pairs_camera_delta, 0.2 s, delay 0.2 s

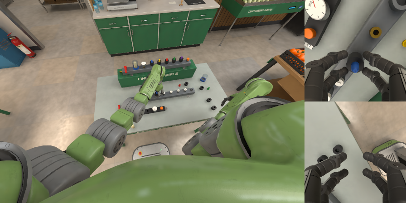R 517 49 718, 0 47 88, -29 84 -45, 29, tips 18 -23 147, 18 22 146, -18 22 147, -18 -22 147. L 38 -70 864, 0 47 88, -69 -63 34, 27, tips 19 21 146, 18 -22 147, -18 -21 146, -18 22 147. Base. Head -10 62. Camera 1629, 0 -47 -88

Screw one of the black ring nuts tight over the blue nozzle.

R: position x=+0 y=+0 z=+0 grip=+1 thumb thumb_x=+0 thumb_y=+0 thumb_z=+0 index index_x=+0 index_y=+0 index_z=+0 middle middle_x=+0 middle_y=+0 middle_z=+0 ring ring_x=+0 ring_y=+0 ring_z=+0 | L: position x=+0 y=+1 z=+1 rotation rx=+0.1 ry=-24.8 rz=-46.5 grip=-8 thumb thumb_x=+0 thumb_y=-4 thumb_z=+0 index index_x=+0 index_y=+5 index_z=+0 middle middle_x=+0 middle_y=+4 middle_z=+0 ring ring_x=+0 ring_y=-5 ring_z=+0 | base forward=+0 left=+0 turn_left=+0.0 | head pan=-0.1 tilt=-0.1
